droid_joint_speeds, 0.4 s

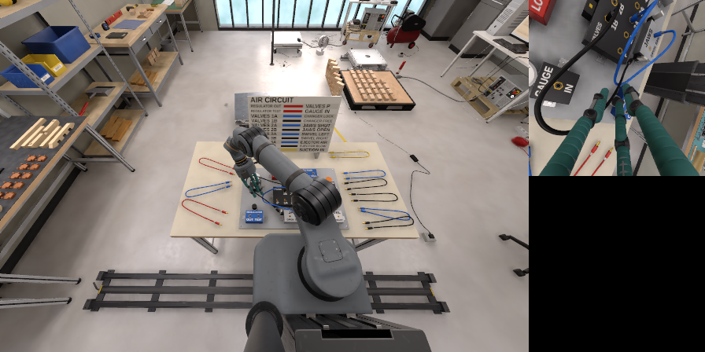R joints -11 -27 85 58 -26 83 -144, 457 204 108, -40 -37 -84, -25 -84 48, 33. Torso joints 982. Base. Head 0 57. Camera 10 169 971, 54 0 -84, 0 -100 0

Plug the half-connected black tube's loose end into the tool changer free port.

[-0.04, 0.04, 0.08, -0.09, -0.01, 0.01, -0.01, 0.74, 0.000, 0.000, 0.000, 0.000, 0.00, 0.00]
